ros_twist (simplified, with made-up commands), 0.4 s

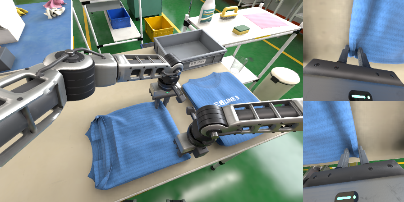R 268 -117 19, -4 11 -99, 32 -94 -12, 28. L 471 -40 20, -4 12 -99, -32 94 13, 28. Base. Head 0 53. Camera 114 0 518, 60 0 -80, 0 -100 0

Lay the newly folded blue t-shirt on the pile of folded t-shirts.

right_twist: {linear: {x: -0.006, y: 0.018, z: -0.001}, angular: {x: 0.01, y: 0.00, z: 0.00}}
right_gripper: {position: 0.016}
left_twist: {linear: {x: -0.005, y: 0.017, z: -0.001}, angular: {x: 0.00, y: 0.00, z: 0.00}}
left_gripper: {position: 0.016}
cmd_vel: {linear: {x: 0.000, y: 0.000}, angular: {z: 0.000}}
head: {pan: 0.00, tilt: 0.00}
